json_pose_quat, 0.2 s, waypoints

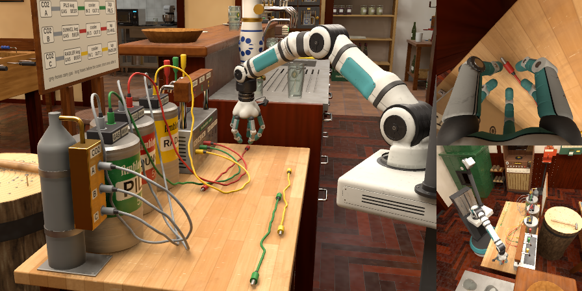R 715 -244 54, 4 -11 -99, -34 94 -11, 49, tips 0 -32 146, 31 -10 147, 19 26 147, -19 26 146, -31 -10 146. Base. Camera -281 1355 547, 56 -79 -27, -82 -58 0
{"arm": {"position": [0.715, -0.244, 0.054], "rotation": [0.009, -0.171, 0.984, -0.057], "gripper": 0.049, "thumb": [0.000, -0.032, 0.146], "index": [0.031, -0.010, 0.147], "middle": [0.019, 0.026, 0.147], "ring": [-0.019, 0.026, 0.146], "little": [-0.031, -0.010, 0.146]}, "base": [0.000, 0.000, 0.000]}

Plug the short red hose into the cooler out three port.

{"arm": {"position": [0.714, -0.244, 0.041]}}
